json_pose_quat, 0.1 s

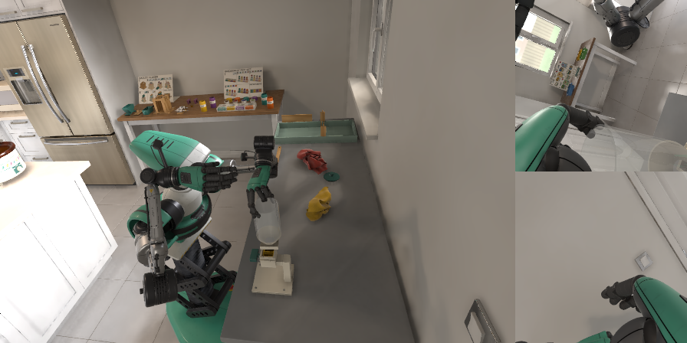R 405 -114 536, 54 82 -20, 84 -50 21, 96, tips 15 -12 123, 21 106 124, 4 106 125, -13 107 122, -28 104 102. L 502 -70 365, 38 -19 -91, 19 97 -12, 87, tips 14 4 125, 24 -99 126, 6 -96 125, -10 -43 56, -22 -42 51. Base. Camera 864 -739 992, -41 74 -54, 90 41 -12
{"right": {"position": [0.405, -0.114, 0.536], "rotation": [0.237, -0.638, -0.441, -0.585], "gripper": 0.096, "thumb": [0.015, -0.012, 0.123], "index": [0.021, 0.106, 0.124], "middle": [0.004, 0.106, 0.125], "ring": [-0.013, 0.107, 0.122], "little": [-0.028, 0.104, 0.102]}, "left": {"position": [0.502, -0.070, 0.365], "rotation": [0.202, 0.082, 0.973, -0.078], "gripper": 0.087, "thumb": [0.014, 0.004, 0.125], "index": [0.024, -0.099, 0.126], "middle": [0.006, -0.096, 0.125], "ring": [-0.010, -0.043, 0.056], "little": [-0.022, -0.042, 0.051]}, "base": [0.000, 0.000, 0.000]}

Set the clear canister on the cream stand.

{"right": {"position": [0.404, -0.115, 0.536], "rotation": [0.238, -0.638, -0.441, -0.585]}, "left": {"position": [0.500, -0.080, 0.355], "rotation": [0.204, 0.104, 0.970, -0.081], "gripper": 0.072, "thumb": [0.014, -0.012, 0.127], "index": [0.024, -0.095, 0.127], "middle": [0.005, -0.084, 0.125], "ring": [-0.010, -0.044, 0.056], "little": [-0.021, -0.041, 0.052]}}
